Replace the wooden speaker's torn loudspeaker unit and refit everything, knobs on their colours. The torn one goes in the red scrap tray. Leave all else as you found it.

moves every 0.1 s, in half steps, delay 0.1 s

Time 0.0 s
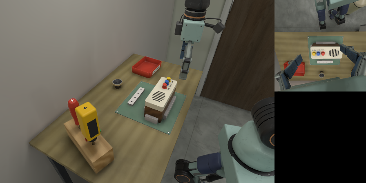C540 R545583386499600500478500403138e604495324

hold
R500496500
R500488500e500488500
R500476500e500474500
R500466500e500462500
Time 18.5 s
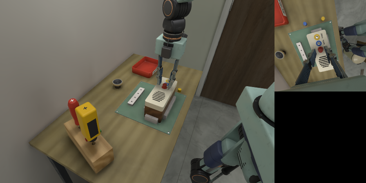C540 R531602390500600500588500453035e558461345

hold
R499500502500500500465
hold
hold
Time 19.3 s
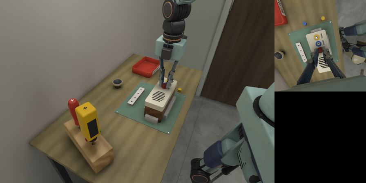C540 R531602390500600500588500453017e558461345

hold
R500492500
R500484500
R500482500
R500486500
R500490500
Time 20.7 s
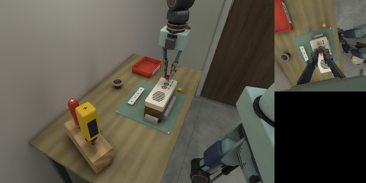C540 R536595399500600500588500453017e562460345

R541522580
R533550563
R525574545
R515588529
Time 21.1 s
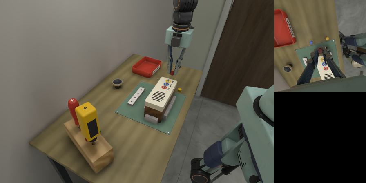C540 R545605415500600499588500453017e558468361

R509588515
R504576508
R502560501e484536535
R500542500e488526521
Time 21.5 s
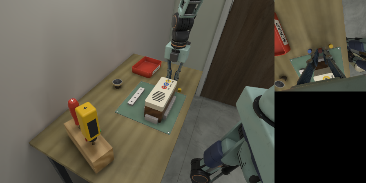C540 R546621418500600500588500453017e555476370

R498526499e494516513
R500510500e498506506
R500502500
hold
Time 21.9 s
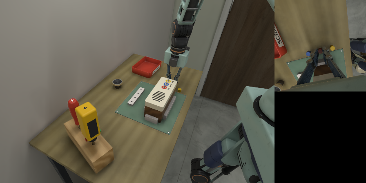C540 R546625417500600500588500453017e553480374

hold
R500502500500500500515
hold
R500502500
hold
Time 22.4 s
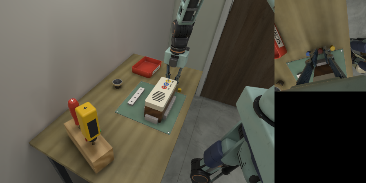C540 R546626418500600500588500453030e553480374

hold
hold
R500480500
R500458500500500500540
R498434496500500500540
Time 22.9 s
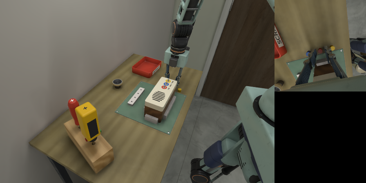C540 R546624418500600500588500453032e554479373

R496420492500500500540
R491408485500500500540
R486406474498500499540
R476418453498500499530
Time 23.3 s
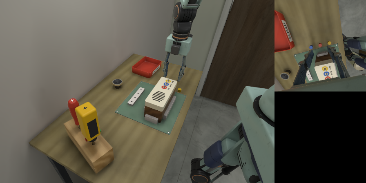C540 R545607416499600501588501453065e558469362

R465436436e514462425
R456466421
R455492413
R455514415
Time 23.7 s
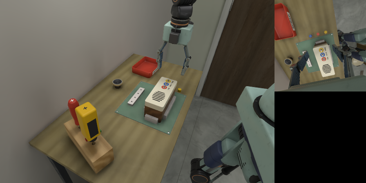C540 R538593402499600500588501453095e562460347

R458528422
R470536444
R484536470
R495522489
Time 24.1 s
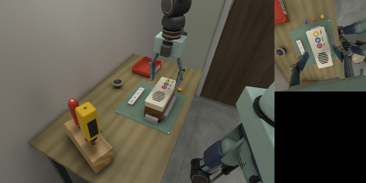C540 R529599386500600500588500453095e559460341

hold
hold
hold
R500514500
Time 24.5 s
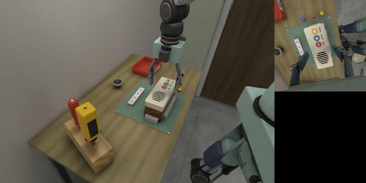C540 R529601385500600500588500453095e557461342

R500526500
R500530500
R500524500
R501514498
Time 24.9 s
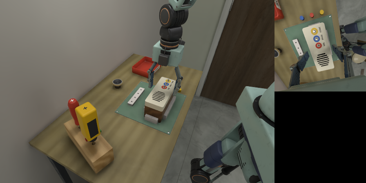C540 R529606385500600500588500453095e555463344

R500504500
hold
R500500500500500500468
hold
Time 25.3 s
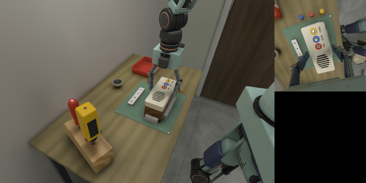C540 R529608385500600500588500453095e554464345

hold
hold
hold
hold
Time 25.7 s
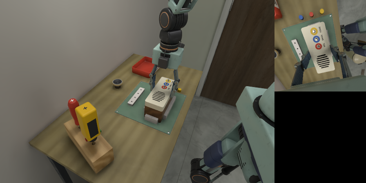C540 R529608385500600500588500453075e554464345

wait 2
R500492500
R500484500
R499480502
R499482502
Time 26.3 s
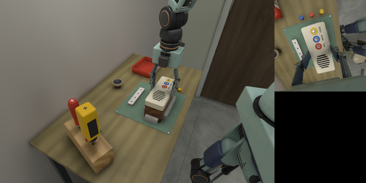C540 R529606385500600500588500453075e555463344

R500488500
hold
hold
hold
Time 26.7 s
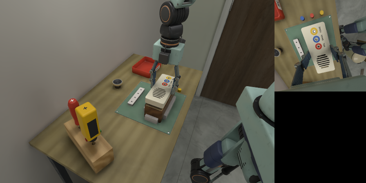C540 R529603385500600500588500453075e556462343

R500480500
R498460499
R494448484
R486450467
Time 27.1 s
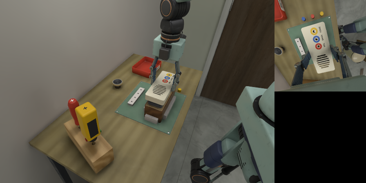C540 R528598384500600500588500453075e559460341

R474472442
R465496422e499494458
R459510410e489498459
R458514408500500500500
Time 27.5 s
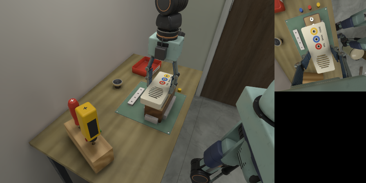C540 R521594368500600500588500453075e562456330

R460516411
R460516411
R460518411
R461522410
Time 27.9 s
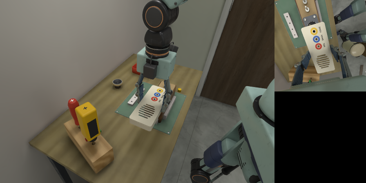C540 R513597350500600500588500453075e560457325

R465536419
R468554433
R477576451
R488586471
